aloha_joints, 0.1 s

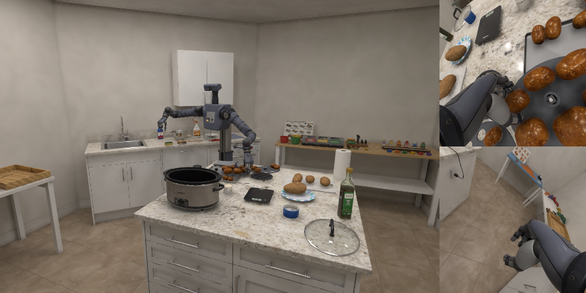R joints 63 69 -54 117 69 -72 30, 520 -290 288, 0 -1 -100, 97 26 0, 22, tips 15 21 124, 15 73 126, 7 43 74, -10 40 66, -21 39 59. L joints -10 54 26 75 42 -71 30, 367 689 50, -13 -20 -97, -55 -80 24, 55, tips 15 -12 124, 24 -81 125, 6 -81 125, -10 -41 60, -22 -40 54. Torso joints 867. Base. Camera 1972 1981 715, -69 -69 -22, -71 71 0
[-0.177, 0.938, 0.453, 1.303, 0.727, -1.243, 0.515, 0.57, 0.015, -0.012, 0.124, 0.024, -0.081, 0.125, 0.006, -0.081, 0.125, -0.010, -0.041, 0.060, -0.022, -0.040, 0.054, 1.108, 1.203, -0.935, 2.037, 1.196, -1.261, 0.521, 0.23, 0.015, 0.021, 0.124, 0.015, 0.073, 0.126, 0.007, 0.043, 0.074, -0.010, 0.040, 0.066, -0.021, 0.039, 0.059, 0.867, 0.000, 0.000, 0.000]

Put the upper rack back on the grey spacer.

[-0.208, 0.963, 0.500, 1.357, 0.743, -1.291, 0.519, 0.58, 0.015, -0.012, 0.124, 0.024, -0.081, 0.125, 0.006, -0.082, 0.125, -0.010, -0.041, 0.064, -0.021, -0.040, 0.059, 1.108, 1.204, -0.934, 2.038, 1.196, -1.260, 0.521, 0.23, 0.015, 0.021, 0.124, 0.015, 0.073, 0.126, 0.007, 0.043, 0.075, -0.010, 0.040, 0.066, -0.022, 0.039, 0.059, 0.867, 0.000, 0.000, 0.001]
